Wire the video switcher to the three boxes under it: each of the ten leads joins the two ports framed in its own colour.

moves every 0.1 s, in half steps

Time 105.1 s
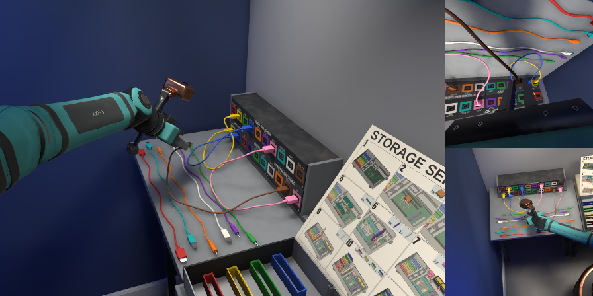C529 R476628488549570551428499570016

R605480407499526498500
R608478408498526501500
R609478410498524501500
R609478410500524500500
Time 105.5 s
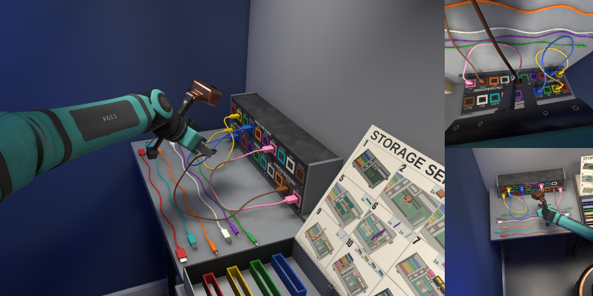C529 R494625472556571544439500579016

R609480410499526498500
R608480408499526498500
R606478409500526500500
R606478409500524500500
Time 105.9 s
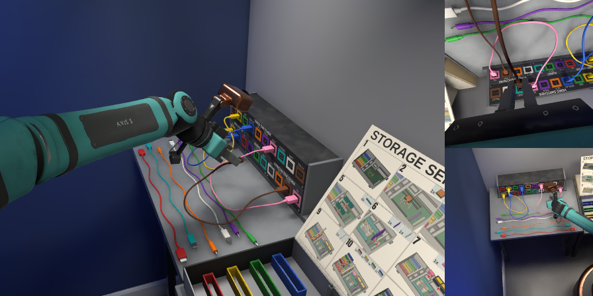C529 R512622457562570535451499587016

R603482417500524500500
R598490426497522499500
R587500446497518499500
R573514467
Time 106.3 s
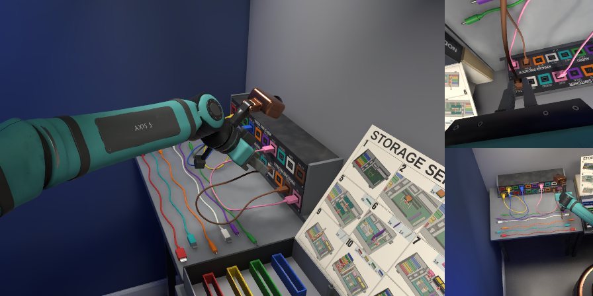C529 R529621446566570527462500592016

R563524489500506500500
R560530506
R557526514
R549518517
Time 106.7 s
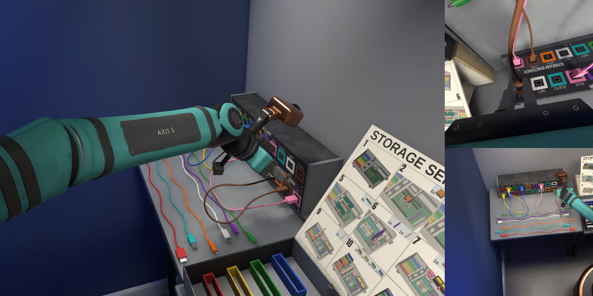C529 R539626447566571526463500593016

R536506512
hold
hold
hold
hold
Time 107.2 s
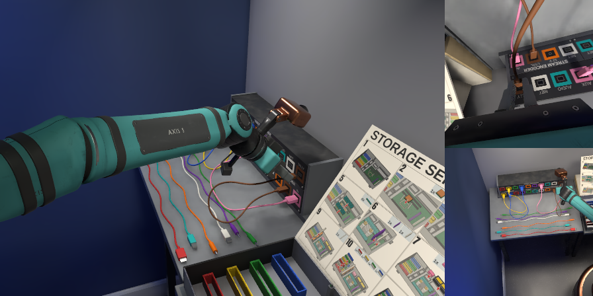C529 R543626448566571526463500593016

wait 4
R496496500
hold
hold
hold
R499498498
R504498498
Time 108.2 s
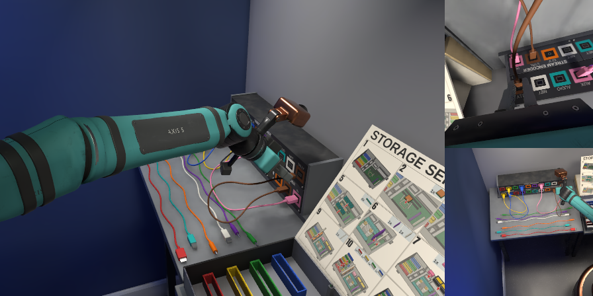C529 R542626448566571526463500593016

R507498501500502500500
R510496502
R511496504
R510498502
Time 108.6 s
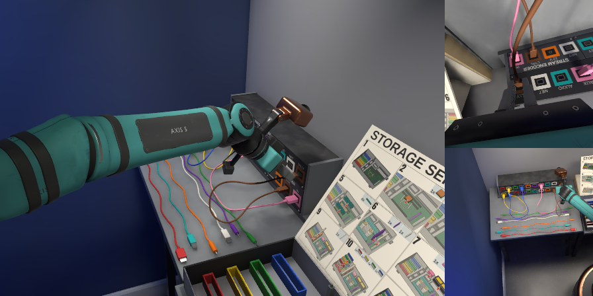C529 R544626449566571525464500593016

R510498502
R511498504
R513498505
R515500504
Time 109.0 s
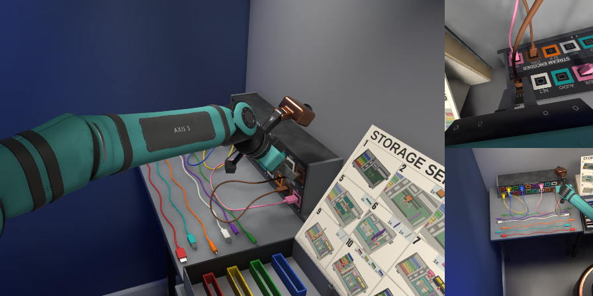C529 R545626449566571525465500593016

R518500505
R518500507
R518500505
R521500508
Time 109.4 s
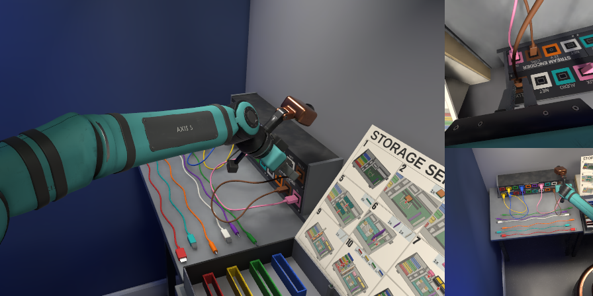C529 R546626450565571525464500593016

R500498500500500500500
R500500500501500497500
hold
hold
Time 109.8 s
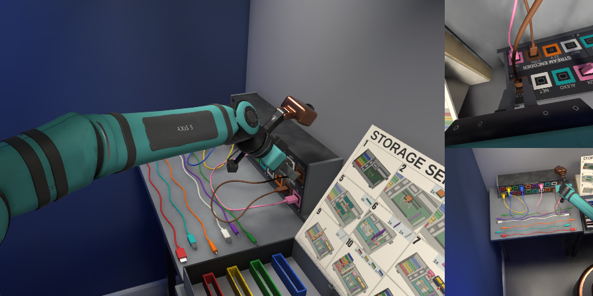C529 R546626450566571524465500594016

hold
hold
R502500499502498499510
R499500498502498499508
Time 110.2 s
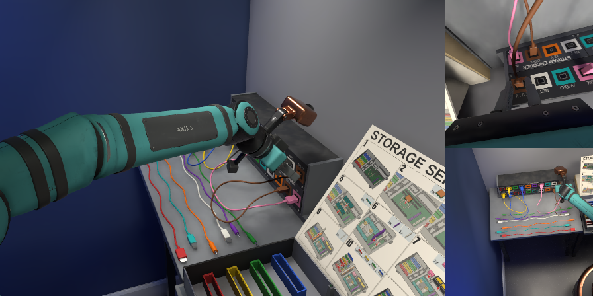C529 R546626450566571525464500593025

R497498497
R490492493
R483484492
R479474492
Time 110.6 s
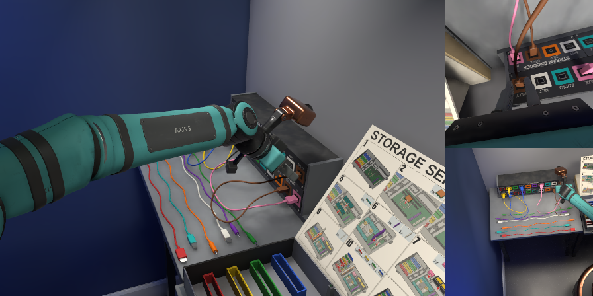C529 R545626449566571526464500593024

R470462492
R462454493500498500500
R455456507500492500500
R450464525500486500500
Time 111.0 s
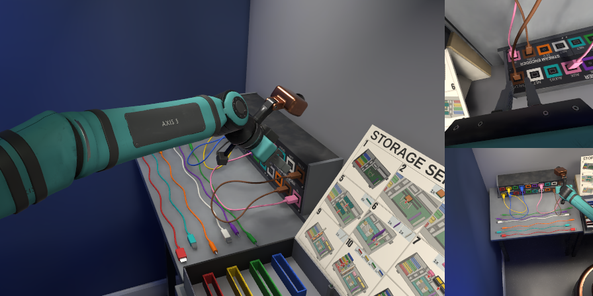C529 R540620449565571527462500593024

R442478552500476500500
R436490577500468500500
R429498595500462500500
R427502607500458500500
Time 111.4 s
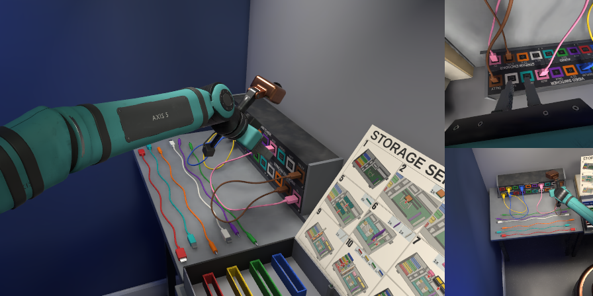C529 R528617462559571538445501584024

R424502610500454500500
R422500614502452499500
R421502612503454501500
R422504614503454501500
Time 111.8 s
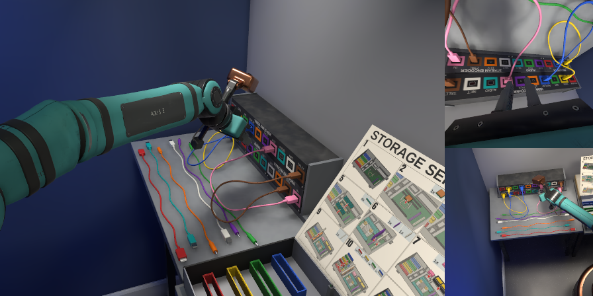C529 R515618482547571552425501566024

R423502613501454502500
R422502614501452502500
R422502614503452501500
R421502612503452501500
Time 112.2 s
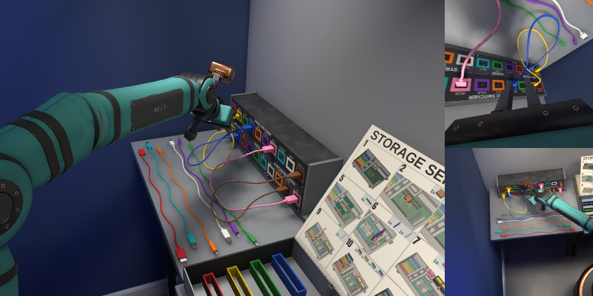C529 R504619499533571562411501546024

R423502611502454499500
R421504612500454500500
R421504612501454502500
R423508611503454501500
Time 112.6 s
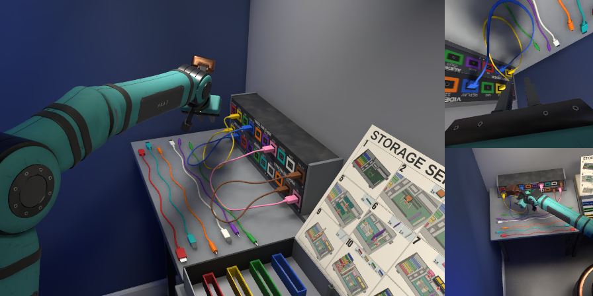C529 R489620521513571569402501518024

R427524607503454501500
R435544599503454501500
R446572581501460502500
R462594558501466502500
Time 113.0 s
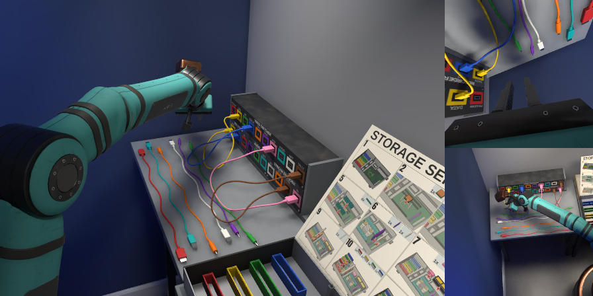C529 R478629537495571570400501492024

R479604536501474502500
R490600522501480502500
R495582513501486502500
R496562506500490500500
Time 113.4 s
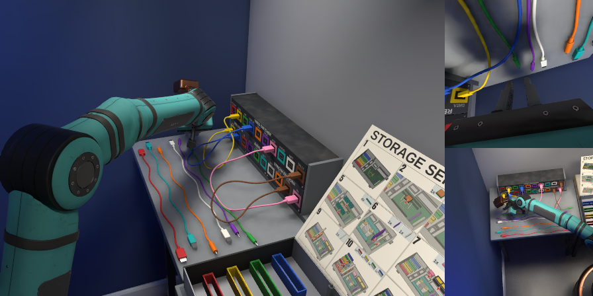C529 R476646541486571569402500481024

R498536501
hold
hold
hold
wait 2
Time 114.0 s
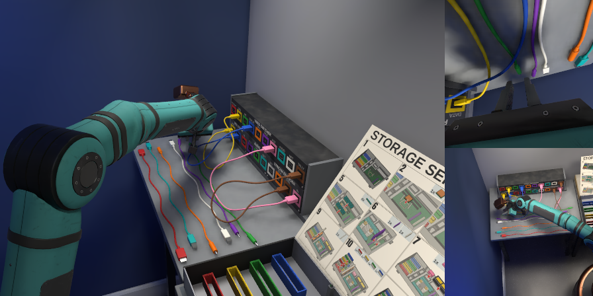C529 R476649541485571569402500479024

hold
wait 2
R499508498502500499496
R497518497503498501500
R497528497
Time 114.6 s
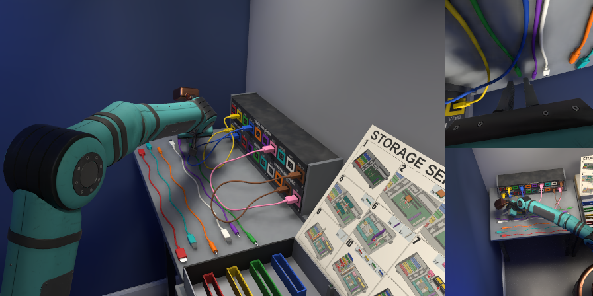C529 R476651541485570569402500479020

R497530497
R497526499
R497522499
R499512498
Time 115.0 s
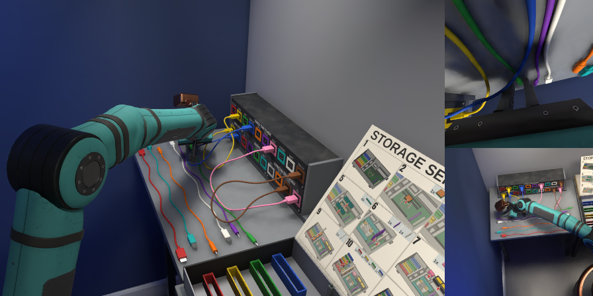C529 R476656541484570569402500478020

hold
hold
R499500498500500500480
hold
hold
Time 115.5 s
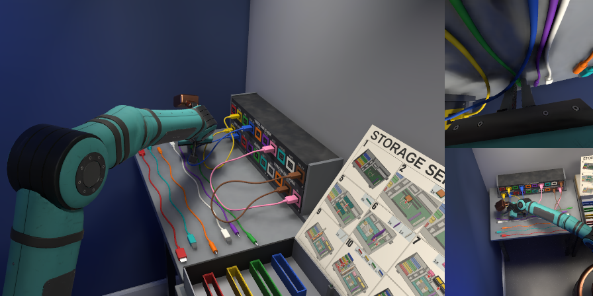C529 R476656541484570570402500478009

hold
R497496499
R497480497497508499500
R495458494498516501500
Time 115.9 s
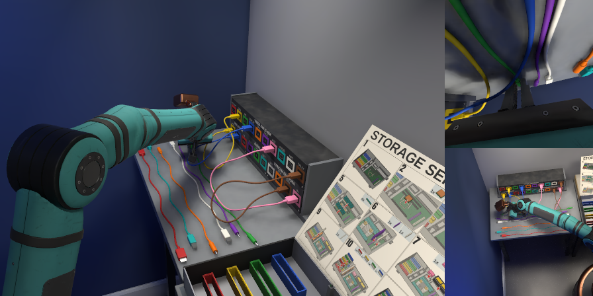C529 R476655541486571569402500480009

R487438486500526500500
R480430474502534499500
R467434460501542497500
R458438449501546497500
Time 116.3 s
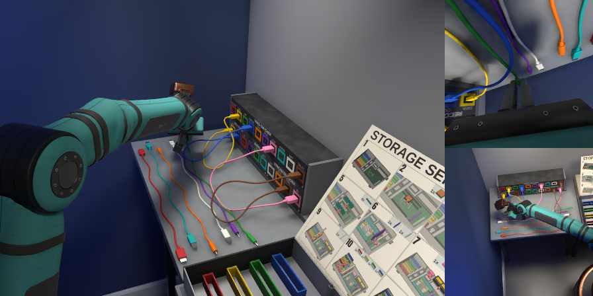C529 R472644536501570571400500501009

R459446437500548500500
R465450430500548500500
R475454419500548500500
R485456412500548500500
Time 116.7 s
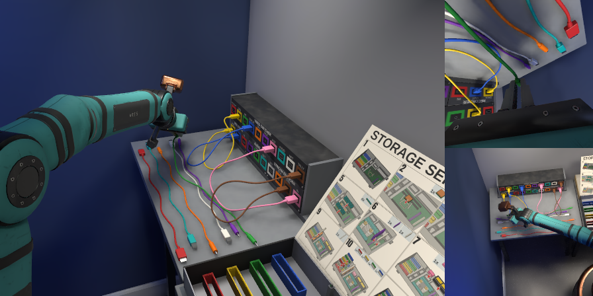C529 R466636524520570568404500529009

R500458412500550500500
R518460418500550500500
R540462427499550498500
R560464438499550498500
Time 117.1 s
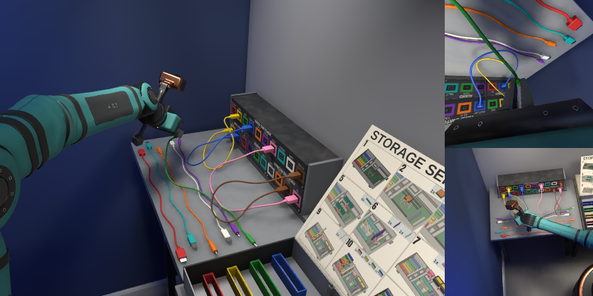C529 R469630511539570560416500555009

R580464449500550500500
R597466457500550500500
R608468463500550500500
R614470467497550499500
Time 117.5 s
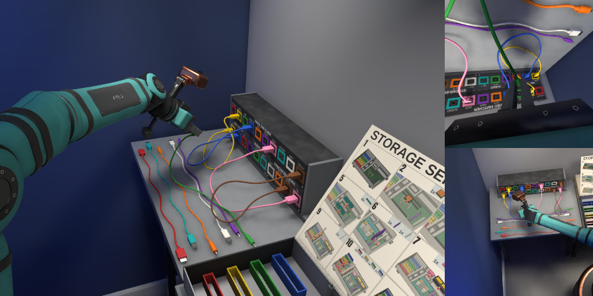C529 R485624504554570546436499577009

R615474468497548499500
R608480472499544498500
R592496476499538498500
R575518482500530500500
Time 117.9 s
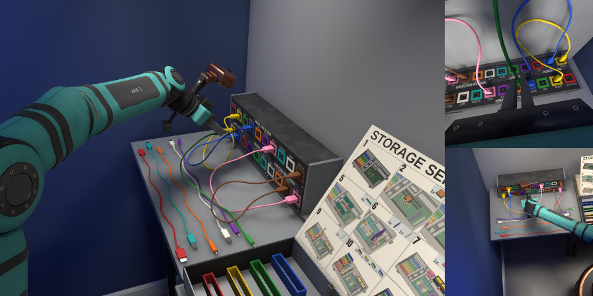C529 R503622499564570531457500590009

R554546489500522500500
R538572496
R528590503499506498500
R530594508
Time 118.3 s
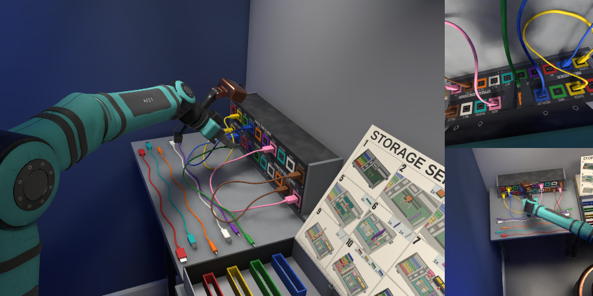C529 R510635499566570526464500593009

R540582517
R554560522
R554534524
R548514518
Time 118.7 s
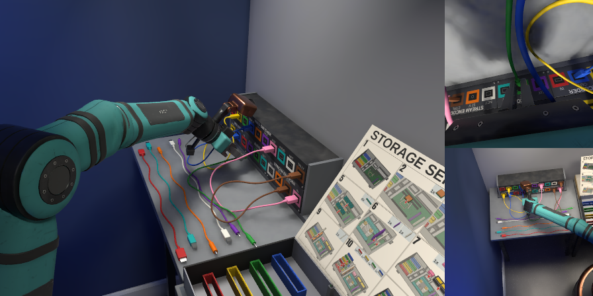C529 R519645503566570525464500593009

R529500511
R513496505500500500500
hold
hold
hold
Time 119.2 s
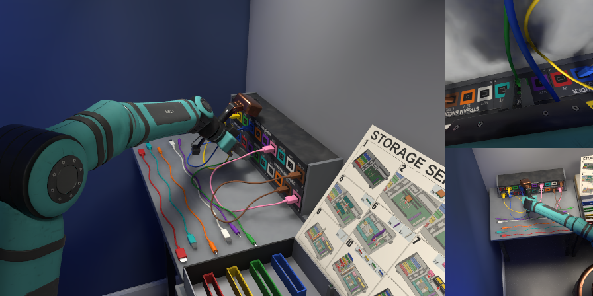C529 R521645504566570525464500593009

R499498498
R504498500501500502500
R507498501
R511496504
R511496504
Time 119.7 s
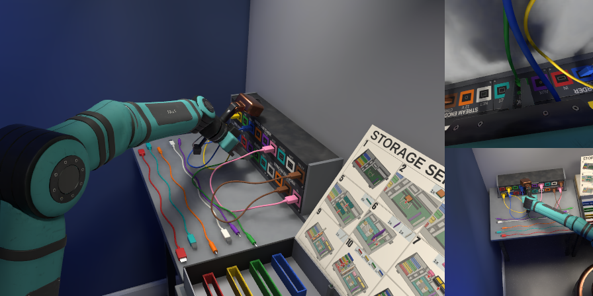C529 R522645505566571526464500593009

R511496504
R512498501
R512498503
R512498503
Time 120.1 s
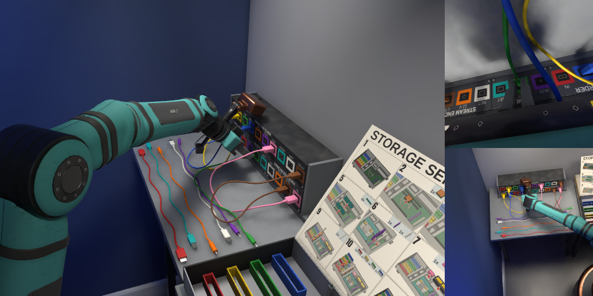C529 R524645505566571526464500593009

R513498505
R513500505
R516500506
R516500506
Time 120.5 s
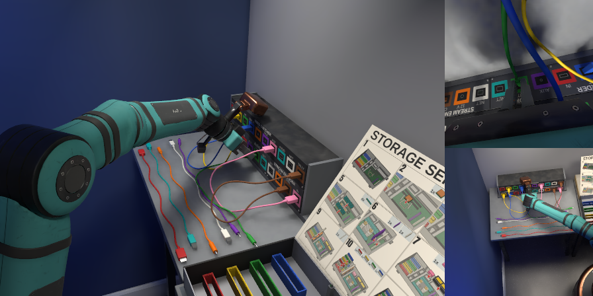C529 R526645506566571525464500593009

R516500506
R518500507
R521500508
R500498500
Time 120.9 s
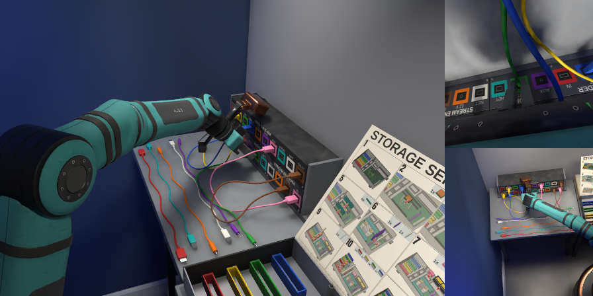C529 R526645506565572524464500593009

hold
R499498498
hold
hold
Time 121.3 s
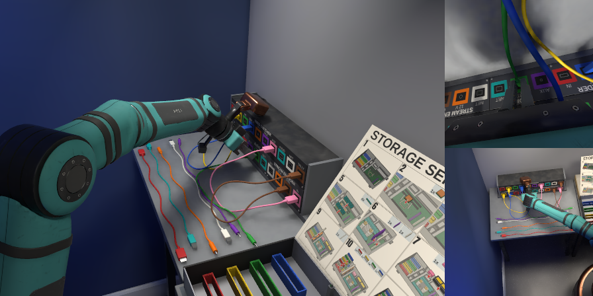C529 R526645506565571526464500593009

R504498498
R504498498500500500511
R501498497
R497498497
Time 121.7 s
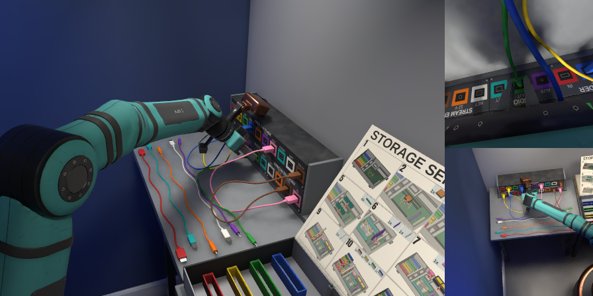C529 R527645506565571525464500593020

R492496497501500497500
R486496493
R475498489
R460494483
